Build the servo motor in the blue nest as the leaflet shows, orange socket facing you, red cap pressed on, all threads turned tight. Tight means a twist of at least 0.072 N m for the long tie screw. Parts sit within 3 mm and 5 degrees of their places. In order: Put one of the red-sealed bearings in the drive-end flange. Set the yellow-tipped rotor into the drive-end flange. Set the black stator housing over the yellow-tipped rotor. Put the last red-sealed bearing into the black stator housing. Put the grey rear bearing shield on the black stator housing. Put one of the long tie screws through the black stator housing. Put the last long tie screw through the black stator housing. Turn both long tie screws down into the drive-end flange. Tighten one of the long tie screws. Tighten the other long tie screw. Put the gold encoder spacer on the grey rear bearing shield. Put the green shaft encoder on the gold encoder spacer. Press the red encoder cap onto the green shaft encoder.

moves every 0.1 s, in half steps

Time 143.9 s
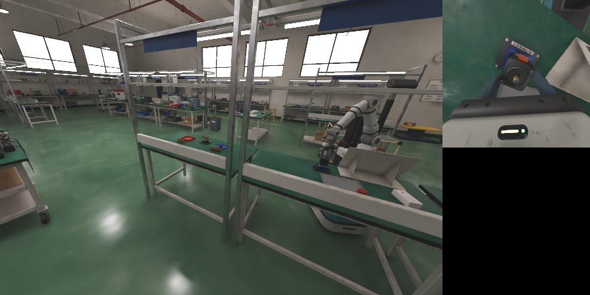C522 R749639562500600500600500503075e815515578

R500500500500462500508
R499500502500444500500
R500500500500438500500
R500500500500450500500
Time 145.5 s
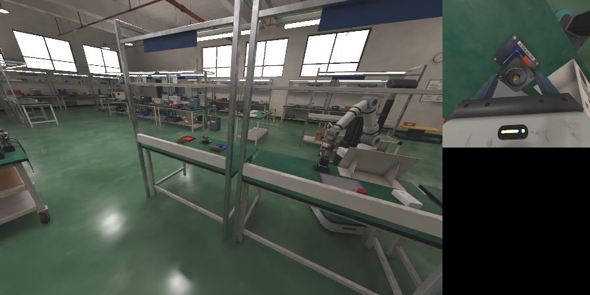C522 R749639562500600500593500537083e815515578

R500500500500472500500
R500500500500504500486
R500500500500536500500
R500498500500554500500
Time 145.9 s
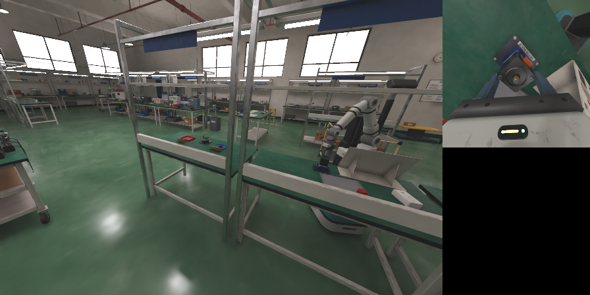C522 R749639562500600500594500533077e815515578

R500498500500562500500
R500498500500554500500
R498498499500530500500
R498498499500498500510
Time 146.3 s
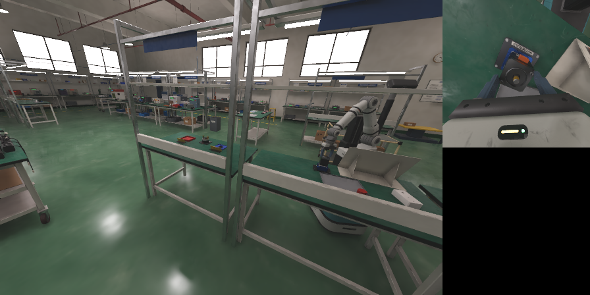C522 R749639562500600500600500504076e814516578

R498498499500464500507
R501498498500444500500
R500500500500438500500
R500500500500450500500
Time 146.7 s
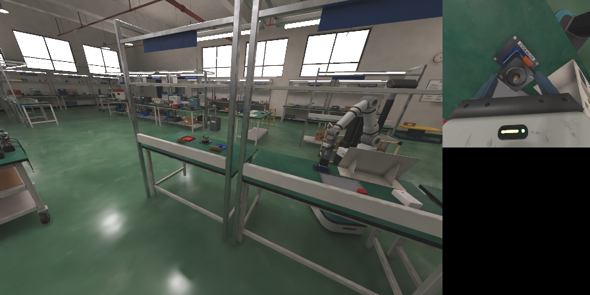C522 R748639562500600500593500537083e815515578

R500500500500474500500
R502500501500504500486
R500500500498534499500
R500500500498554499500
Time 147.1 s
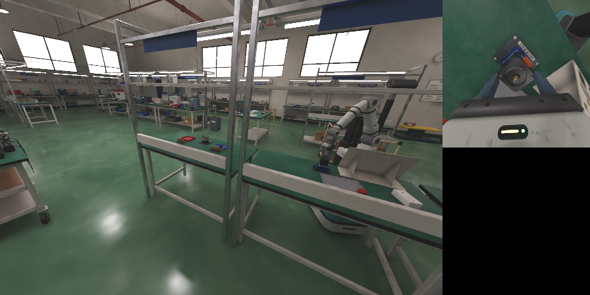C522 R749639562500600500594500534077e815515578

R500500500500564500500
R500500500500554500500
R500500500500530500500
R498500499500498500510
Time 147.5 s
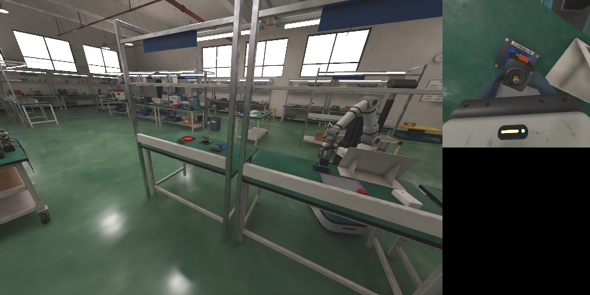C522 R749639562500600500600500504076e815515578

R498500499500464500507
R500500500500444500500
R500500500500438500500
R500498500500448500500
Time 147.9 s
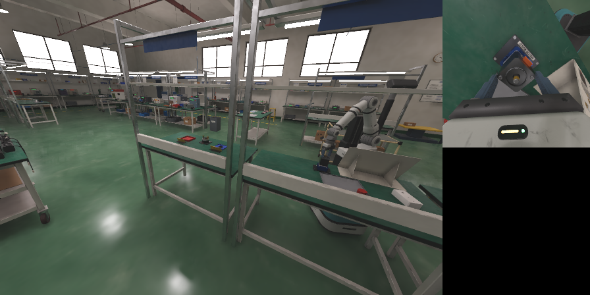C522 R748639562500600500593500537083e814516578

hold
R500500500500504500486
R500500500500534500500
R500500500500554500500
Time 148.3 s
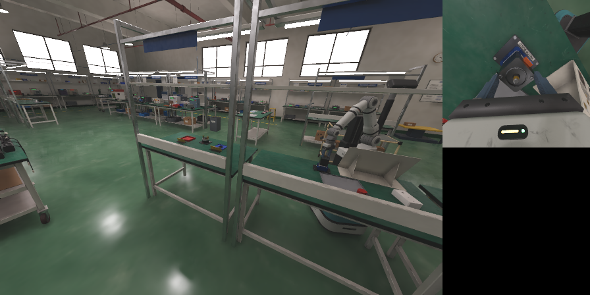C522 R749639562500600500594500534077e814516578

R500500500500564500500
R500500500500554500500
R498500499500530500500
hold
